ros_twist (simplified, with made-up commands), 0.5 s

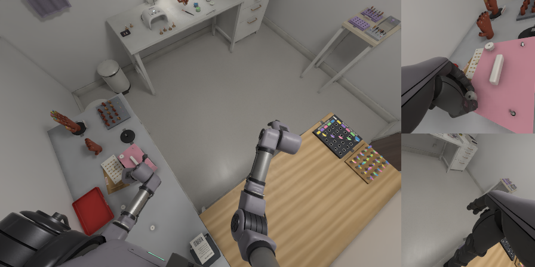R 597 -185 315, 0 0 -100, 100 0 0, 96, tips 15 -12 123, 26 105 124, 5 106 125, -16 106 122, -40 102 103. L 178 402 133, 1 0 -100, 39 -92 0, 16, tips 16 -30 125, 22 -60 125, 5 -61 125, -12 -43 56, -28 -40 51. Base. Camera 212 21 1052, 34 14 -93, 38 -93 0

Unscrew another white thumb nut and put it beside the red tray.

right_twist: {linear: {x: 0.000, y: 0.000, z: 0.000}, angular: {x: 0.00, y: 0.00, z: 0.00}}
right_gripper: {position: 0.096}
right_thumb: {thumb_x: 0.000, thumb_y: 0.000, thumb_z: 0.000}
right_index: {index_x: 0.000, index_y: 0.000, index_z: 0.000}
right_middle: {middle_x: 0.000, middle_y: 0.000, middle_z: 0.000}
right_ring: {ring_x: 0.000, ring_y: 0.000, ring_z: 0.000}
right_little: {little_x: 0.000, little_y: 0.000, little_z: 0.000}
left_twist: {linear: {x: -0.003, y: -0.001, z: 0.000}, angular: {x: 0.00, y: -0.01, z: 1.45}}
left_gripper: {position: 0.001}
left_thumb: {thumb_x: 0.000, thumb_y: 0.000, thumb_z: 0.000}
left_index: {index_x: 0.000, index_y: 0.000, index_z: 0.000}
left_middle: {middle_x: 0.000, middle_y: 0.000, middle_z: 0.000}
left_ring: {ring_x: 0.000, ring_y: 0.000, ring_z: 0.000}
left_little: {little_x: 0.000, little_y: 0.000, little_z: 0.000}
cmd_vel: {linear: {x: 0.000, y: 0.000}, angular: {z: 0.000}}
